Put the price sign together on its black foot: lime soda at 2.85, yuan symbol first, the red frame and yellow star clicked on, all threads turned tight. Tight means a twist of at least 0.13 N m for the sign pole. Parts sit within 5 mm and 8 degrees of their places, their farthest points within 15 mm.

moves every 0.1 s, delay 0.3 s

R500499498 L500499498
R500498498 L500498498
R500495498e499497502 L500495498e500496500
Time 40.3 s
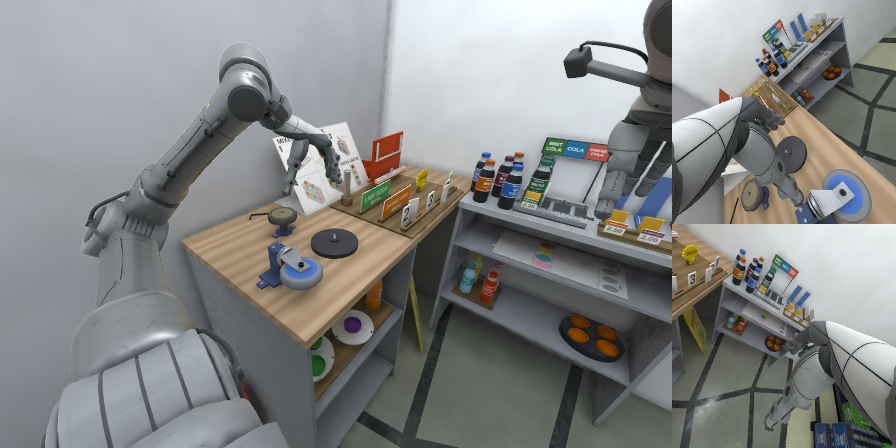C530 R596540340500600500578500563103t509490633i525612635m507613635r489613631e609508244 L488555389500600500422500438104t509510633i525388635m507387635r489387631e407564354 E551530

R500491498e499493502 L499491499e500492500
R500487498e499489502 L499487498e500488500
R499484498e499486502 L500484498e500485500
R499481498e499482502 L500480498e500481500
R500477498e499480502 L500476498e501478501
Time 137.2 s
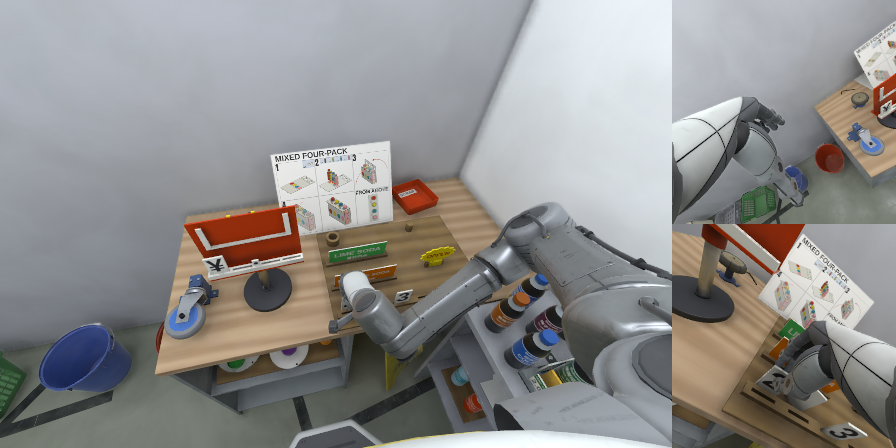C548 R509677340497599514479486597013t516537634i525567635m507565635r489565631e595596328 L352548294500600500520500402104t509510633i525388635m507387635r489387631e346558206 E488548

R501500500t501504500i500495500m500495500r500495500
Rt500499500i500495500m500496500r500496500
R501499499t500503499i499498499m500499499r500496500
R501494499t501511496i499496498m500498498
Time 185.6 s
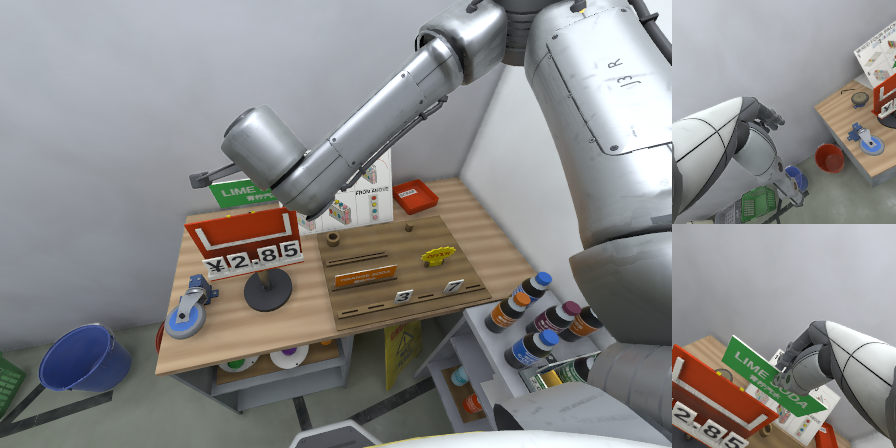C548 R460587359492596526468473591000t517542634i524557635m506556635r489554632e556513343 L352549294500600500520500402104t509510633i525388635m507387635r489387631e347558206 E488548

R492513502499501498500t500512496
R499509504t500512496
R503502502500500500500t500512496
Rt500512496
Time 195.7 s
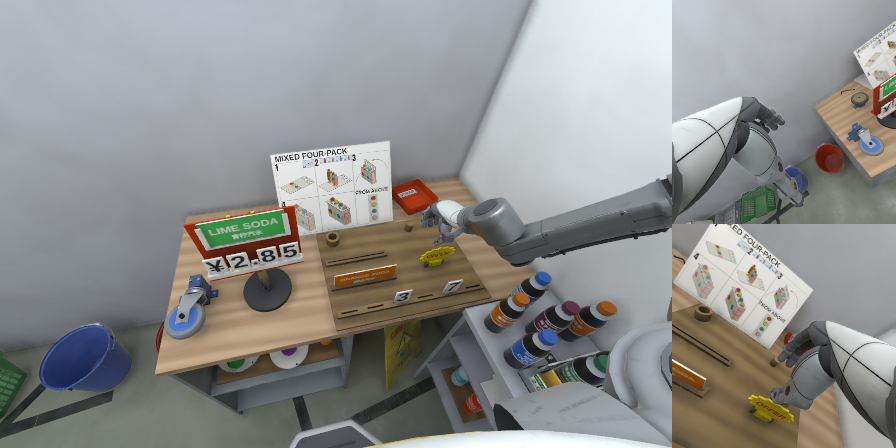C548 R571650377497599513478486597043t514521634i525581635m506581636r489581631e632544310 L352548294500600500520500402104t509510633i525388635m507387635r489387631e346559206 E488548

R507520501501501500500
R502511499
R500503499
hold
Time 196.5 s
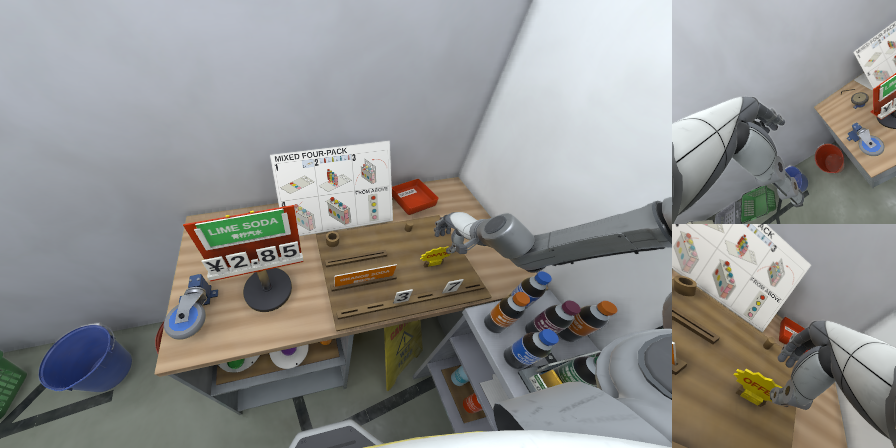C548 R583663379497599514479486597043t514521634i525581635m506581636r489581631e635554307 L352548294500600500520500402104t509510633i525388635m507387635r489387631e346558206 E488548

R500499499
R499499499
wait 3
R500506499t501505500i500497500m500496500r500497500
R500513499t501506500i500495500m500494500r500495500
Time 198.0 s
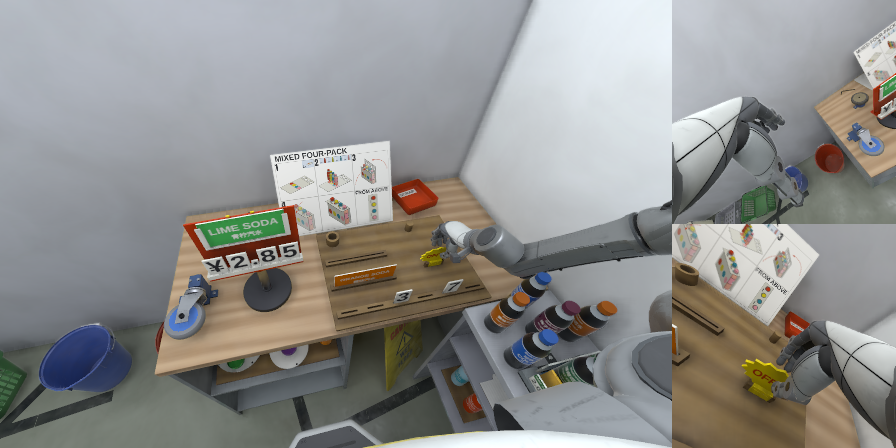C548 R582673379497599514480486597024t515531634i525572635m506569636r489572631e633562309 L352548294500600500520500402104t509510633i525388635m507387635r489387631e346558206 E488548

R500499499t501504500i500495500m500494499r500495500
Rt501504500i500495500m500495500r500495500
Rt501504500i500495500m500496500r500495500
Rt501504500i500495500m500496500r500495500
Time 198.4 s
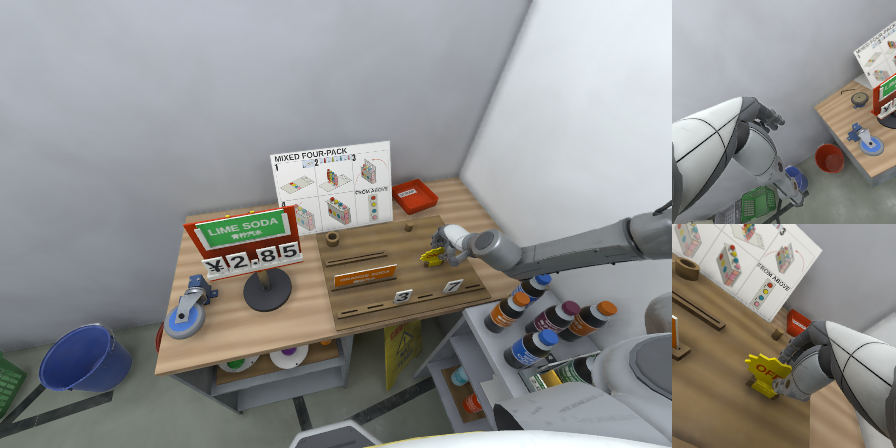C548 R582676379497599514480486597013t516535634i525567635m506562635r489566631e632565309 L352548294500600500520500402104t509510633i525388635m507387635r489387631e346558206 E488548

Rt501504500i500495500m500496500r500495500
Rt500499500i500495500m500499500r500495500
Rt500499500i500495500
R501499499t501509497i499496498m500496498r500495500
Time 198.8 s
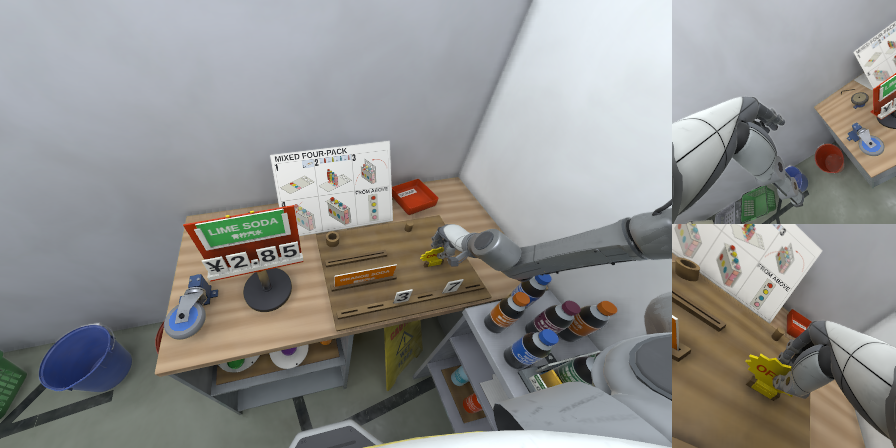C548 R582676379497599514479486597004t517539634i525561635m506557636r489560631e632565309 L352548294500600500520500402104t509510633i525388635m507387635r489387631e346558206 E488548

R501494499t503527489i497488494m499492496r500496498
R500489499t506541478i496481489m499487493r500493497
R500483499t506544475i496479488m499486492r500491496
R501479499t506542476r500492496
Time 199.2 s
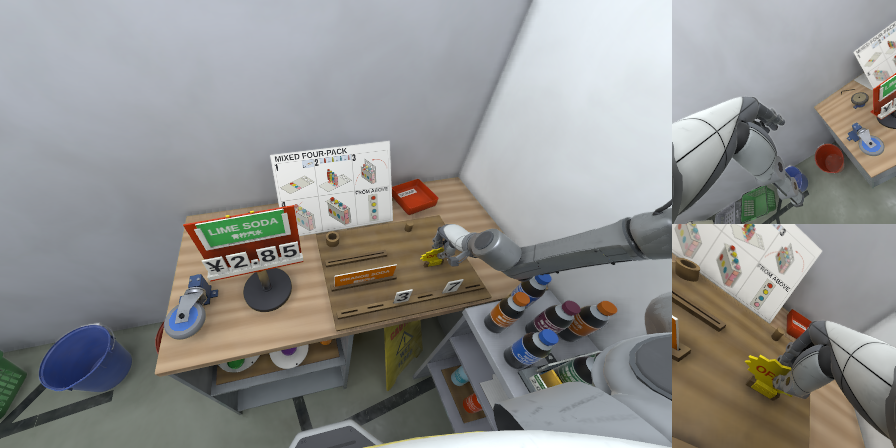C548 R582675379497599514479486597001t517539634i525556635m507556635r489556632e632565309 L352548294500600500520500402104t509510633i525388635m507387635r489387631e346558206 E488548

R500471499t505541477i497477488r501494497e503477499
R500466499t505541477i496476487r501495498e503472499
R500468499t505541477r501496498
R500477498t505540477r500496498
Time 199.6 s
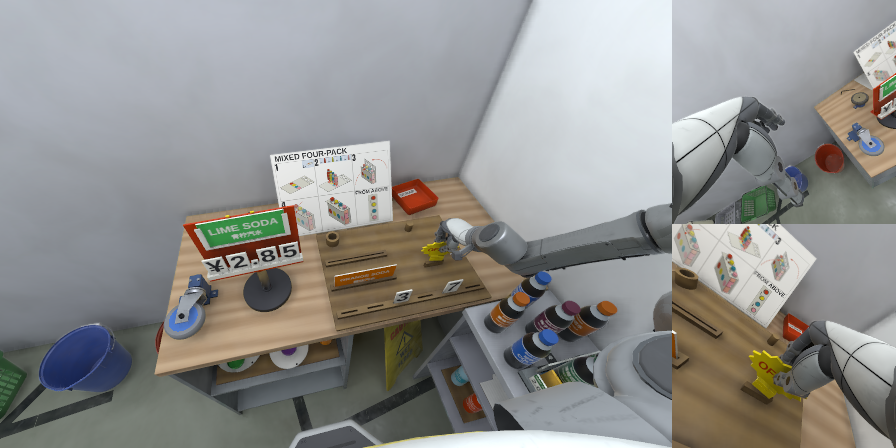C548 R582668379497599514479486597000t517542633i524557635m506555635r488553630e634560308 L352548294500600500520500402104t509510633i525388635m507387635r489387631e346558206 E488548

R501487499t505540477r500495498
R501496499t504540477i496477488
Rt504540477
Rt504540477
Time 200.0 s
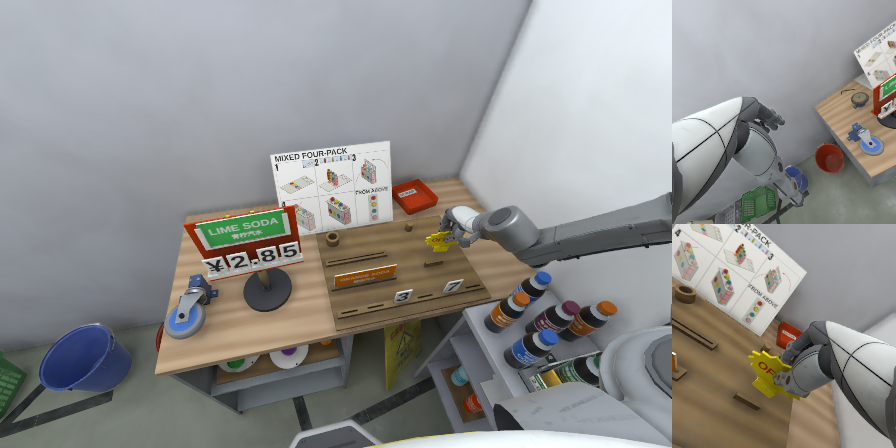C548 R582656379497599514480486597000t517542633i525557635m506555635r489553631e635549306 L352548294500600500520500402104t509510633i525388635m507387635r489387631e346558206 E488548

R499498499t504540477i496476487
R491494496t504540477
R480488493t504540477
R468482491500499500500t504540477r500494497
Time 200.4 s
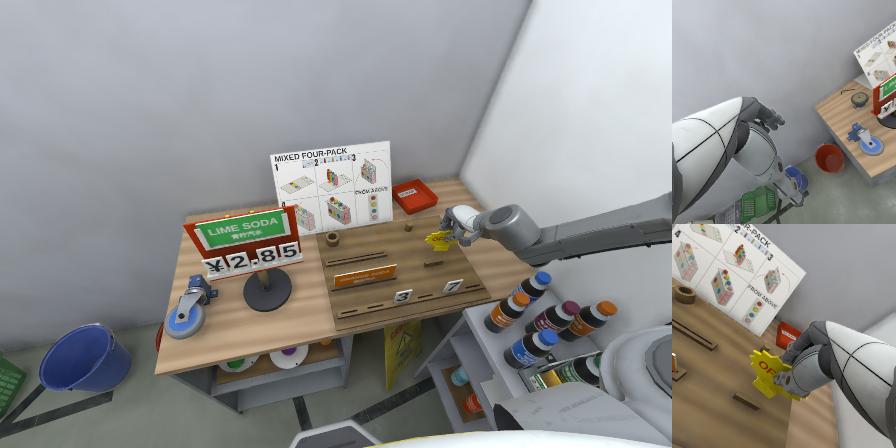C548 R582656379497599514480486597000t517543633i523558635m506555635r489553631e635549306 L352548294500600500520500402104t509510633i525388635m507387635r489387631e346558206 E488548

R459477489500498499500t504540477i495477488e488490515
R455475487500498499500t504540477e487488517
R454474487500498500500t503540477e485489518
R454474486499498500500t503540478e483491519
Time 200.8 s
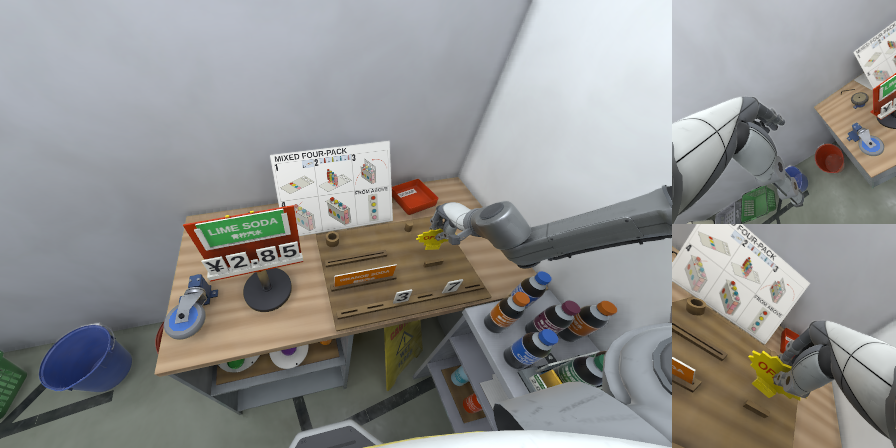C548 R571650377497599514479486597000t517542633i525557635m506555635r489553631e634546308 L352548294500600500520500402104t509510633i525388635m507387635r489387631e346558206 E488548

R455474487499498500500t503540478e480490521
R455475487500498500500t503540478
R454474487500498500500t503540478
R454474487499498500500t503540478e473491524
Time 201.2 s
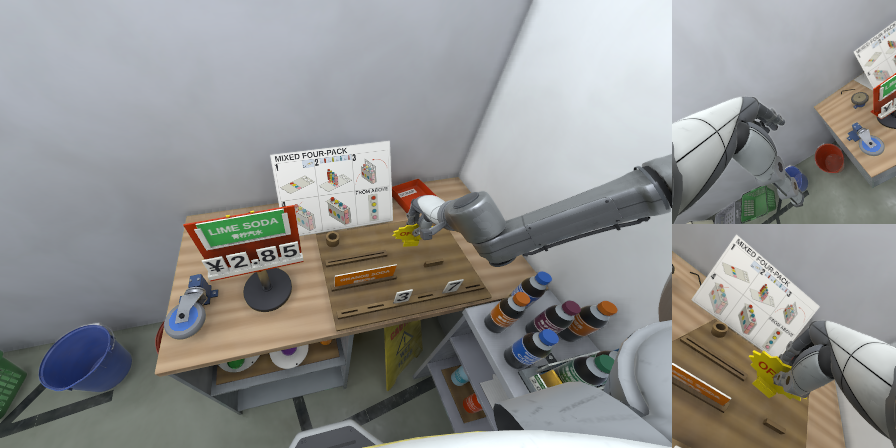C548 R551639371497599513476487596000t517542633i525557635m506555635r489553631e628542315 L352548294500600500520500402104t509510633i525388635m507387635r489387631e346558206 E488548

R454475486499497500500t503540478e468489525
R454474486t503540478e465488525
R454474487500498500500t502540478e463488524
R455474487500498500500t502540478e461487522
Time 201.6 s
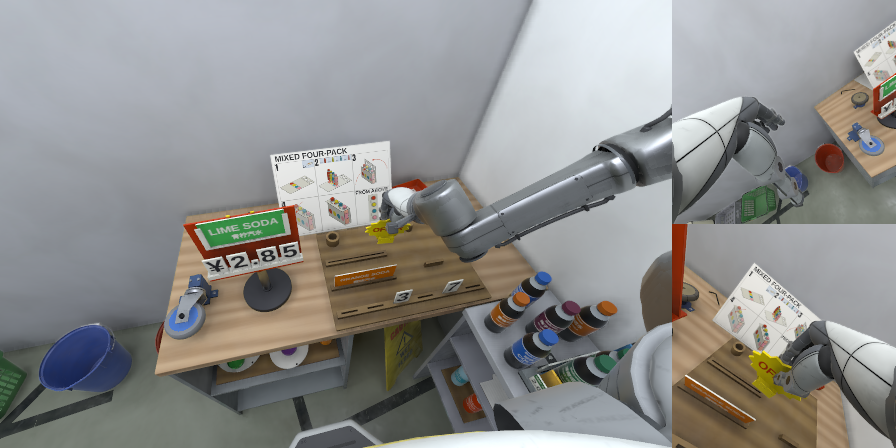C548 R531628366497599512473487595000t517542633i525557635m506555635r489553631e618538325 L352548294500600500520500402104t509510633i525388635m507387635r489387631e346558206 E488548

R455474487500498500500t502540478e459484521
R455474487500498499500t502540478
R455474486500498499500t502540478
R455474486499498500500t502540478e455481512
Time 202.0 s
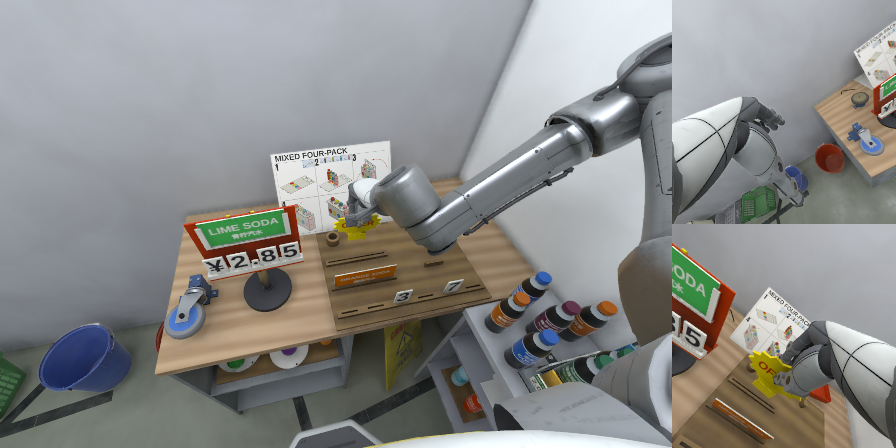C548 R511617360497599512470488595000t517542633i525557635m506555635r489553631e603532335 L352548294500600500520500402104t509510633i525388635m507387635r489387631e346558206 E488548

R455473487499497501500t502540478e456480508
R455473488t502540478e453479505
R455474489500498500500t502540478e454479503
R454474493500498500500t501540478e456482501
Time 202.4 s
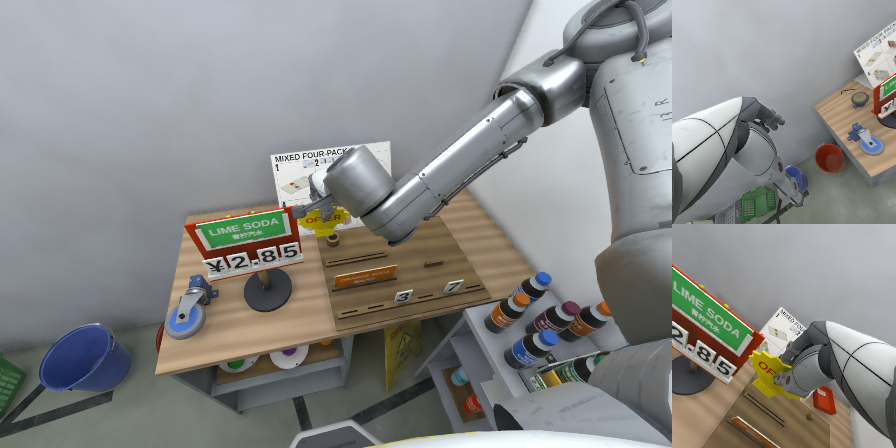C548 R491607355497599511467489594000t517542633i525557635m506555635r489553631e584525342 L352549294500600500520500402104t509510633i525388635m507387635r489387631e347559206 E488548

R454474498500498500500t501540478e457483498
R454475505500498500500t501540478e461485497
R455477511500497500500t501540478e464488496
R458483514t501540478e466495497
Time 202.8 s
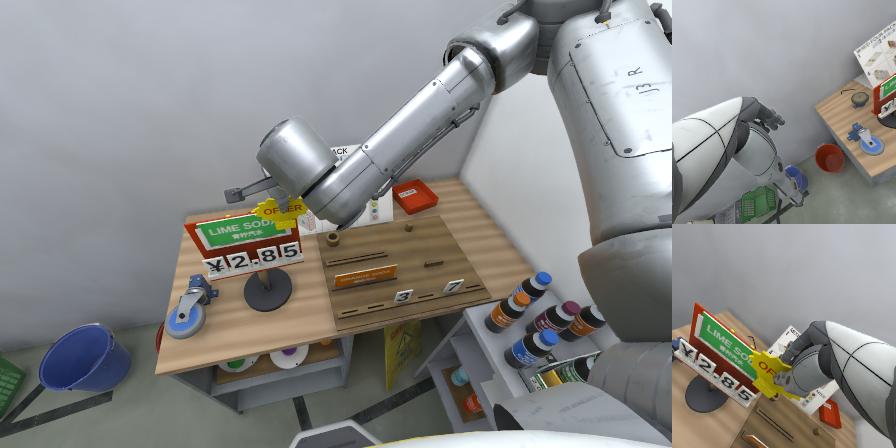C548 R471596352497599510464489593000t517542633i525557635m506555635r489553631e565516344 L352548294500600500520500402104t509510633i525388635m507387635r489387631e347558206 E488548

R464492514500498501500t501540478e469502498
R479505509t501540478
R493514504t501540478
R501512501t500540478
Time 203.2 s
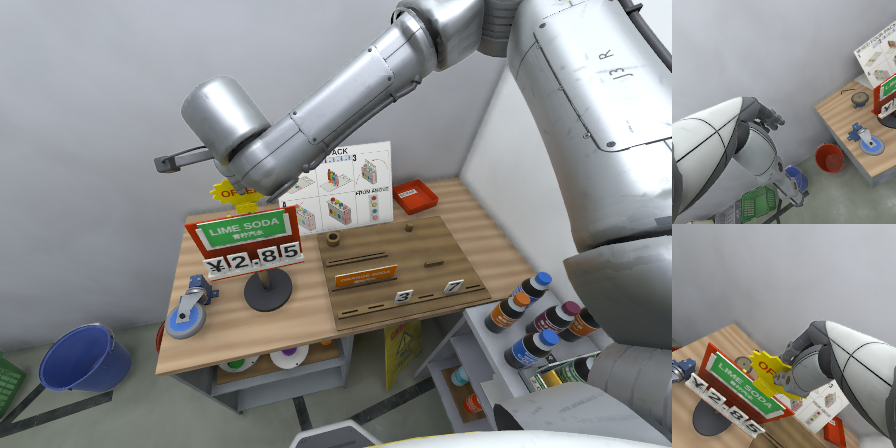C548 R451588357498600510461490592000t517542633i525557635m506555635r489553631e549511342 L352549294500600500520500402104t509510633i525388635m507387635r489387631e347558206 E488548

Rt500540478
Rt500540478
Rt500540478
Rt500540478
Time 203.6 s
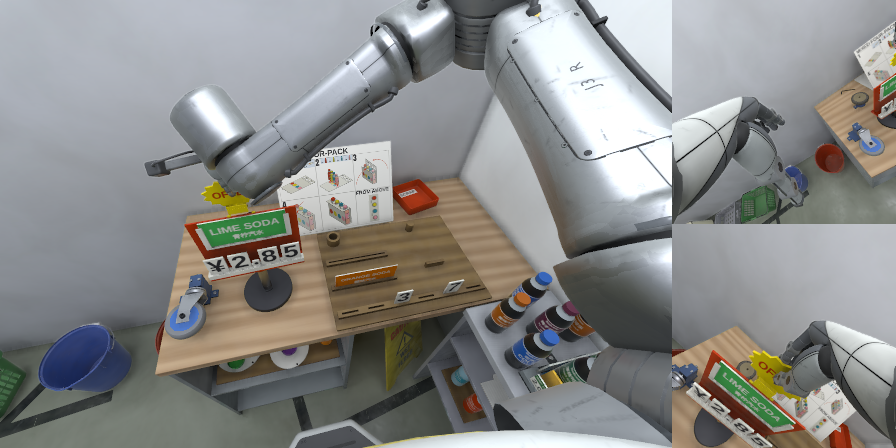C548 R447592359497600510461490591000t517542633i525557635m506555635r489553631e543514342 L352548294500600500520500402104t509510633i525388635m507387635r489387631e347558206 E488548

Rt500540478
Rt500540478
Rt500539478
Rt500539478
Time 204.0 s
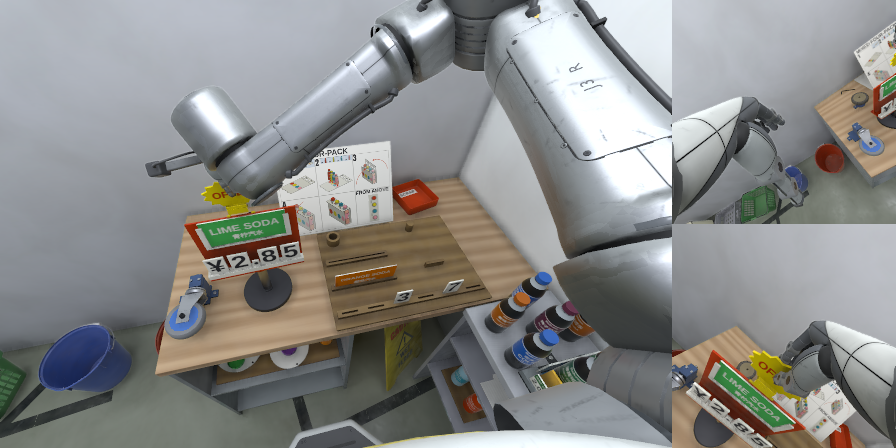C548 R447592359497599510461490591000t517542633i524557635m506555635r489553631e543514343 L352549294500600500520500402104t509510633i525388635m507387635r489387631e347558206 E488548

Rt499539478
R503499499t499539478i496478488
Rt499539478
Rt499539478
Rt499539478i496477488
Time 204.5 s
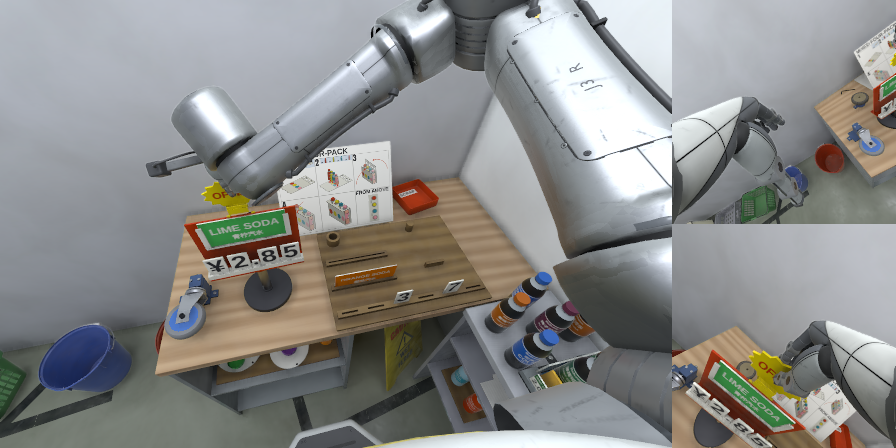C548 R447592359497599510461490591000t517542633i524557635m506555635r489553631e543514343 L352548294500600500520500402104t509510633i525388635m507387635r489387631e347558206 E488548

Rt499539478
Rt499539478
R502500498t499539478i496478488
R502504497499499500500t498539478
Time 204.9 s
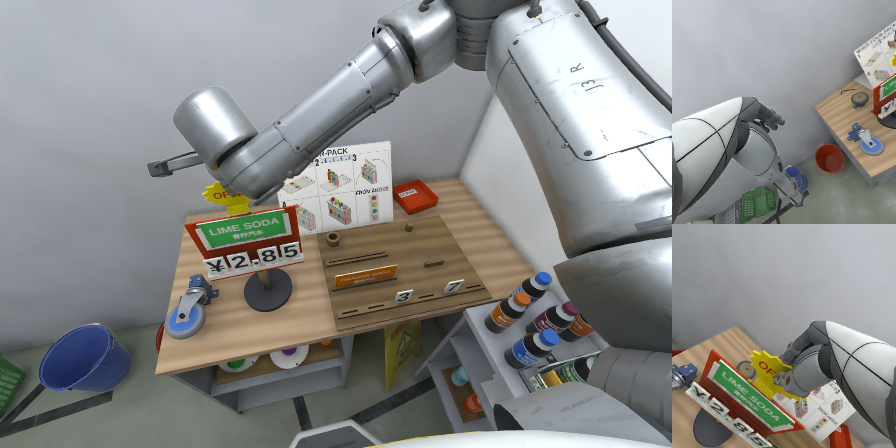C548 R447592359497599510461490591000t517542633i524557635m506555635r489553631e544514343 L352548294500600500520500402104t509510633i525388635m507387635r489387631e347558206 E488548

R502507497498498500500t498539478
R502506498t498539478
R502505499t498539478
R501505498t498539478
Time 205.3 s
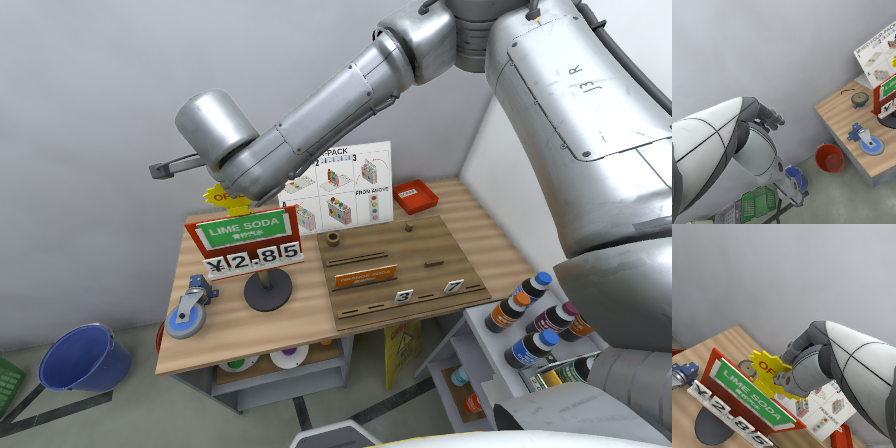C548 R447594358497600509460491591000t517542633i524557635m506555635r489552631e544515343 L352548294500600500520500402104t509510633i525388635m507387635r489387631e347558206 E488548

R501504498t498539478
Rt498539478
Rt497539478m500487492
R502499499t497539478
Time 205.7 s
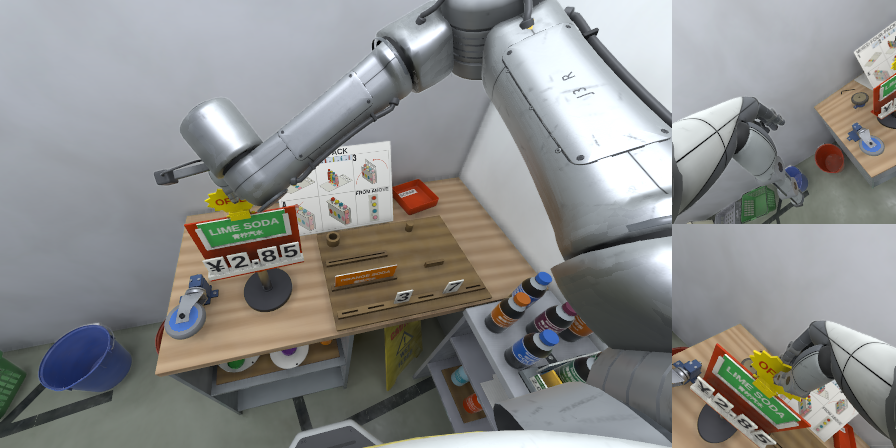C548 R447596358497600508459492591000t517542633i524558635m506555635r489552631e544517344 L352548294500600500520500402104t509510633i525388635m507387635r489387631e347558206 E488548

Rt497539478m500486492
R502500499t497539478m502486492
R502503499t497539478i497477488
R501505499t497539478m499488493
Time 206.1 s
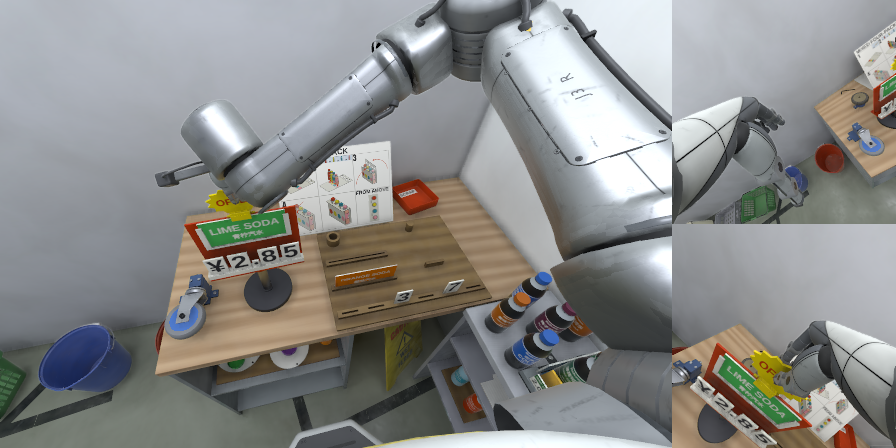C548 R447597358497600508459491591000t517542633i523558635m503554634r489552630e544518344 L352548294500600500520500402104t509510633i525388635m507387635r489387631e347558206 E488548

R501505499t496539478r500496498
R502505499t496539478m500487493
R502505498t496539478
R502508498t496539478
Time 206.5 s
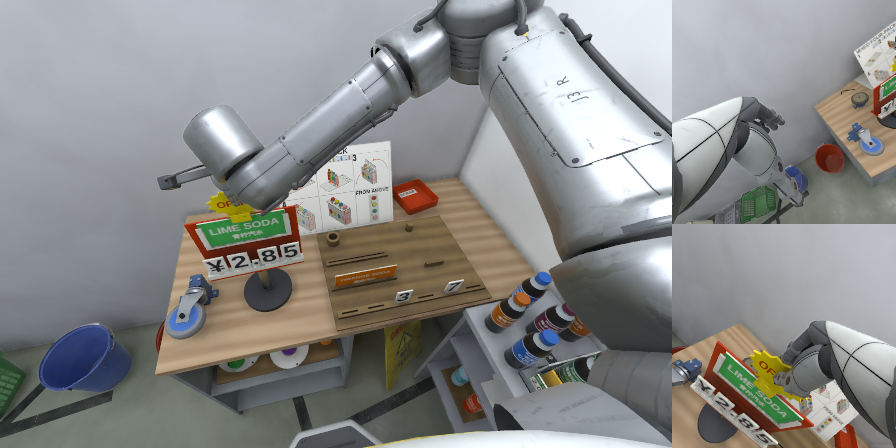C548 R447598358497600508459491591000t517542633i523558635m506554634r489552630e544519344 L352548294500600500520500402104t509510633i525388635m507387635r489387631e347558206 E488548

R502510499t496539478m503485491e496506501
R502511499t495539479e494504500
Rt506541476m503489494e496505501
R501510499499501499500t506541476
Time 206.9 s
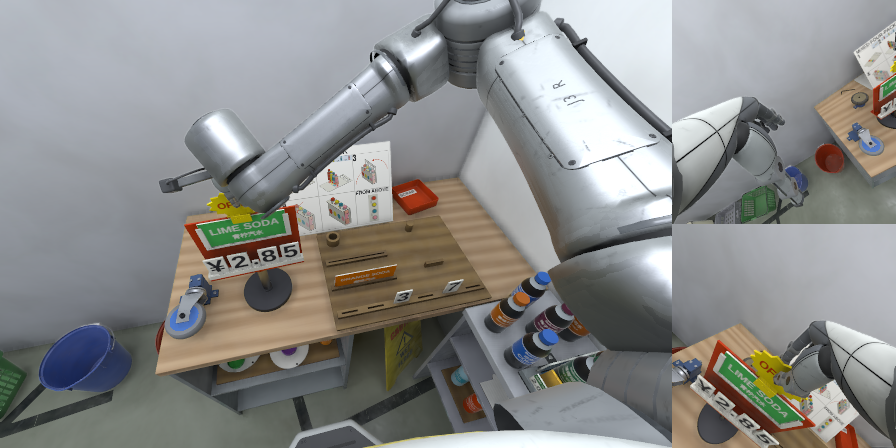C548 R447599358497600509459491591000t517543633i523558635m502554634r488551630e543520345 L352548294500600500520500402104t509510633i525388635m507387635r489387631e347558207 E488548

R501509499499503499500t506541476
R501508499499504500500t506541476
R501507499499506500500t506541476
R502506498499507500500t506541476
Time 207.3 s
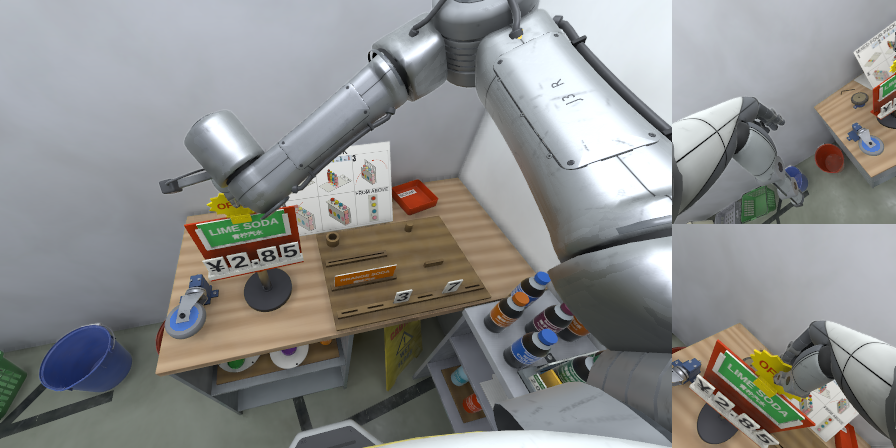C548 R447600359497600509460491591000t517543633i524558635m508555635r488552630e542520345 L352549295500600500520500402104t509510633i525388635m507387635r489387631e346559207 E488548

R501505498500507500500t506541476
R501505499500506500500t506541476
R501504499499505500500t506541476m497487493
R501504498499504500500t506541476
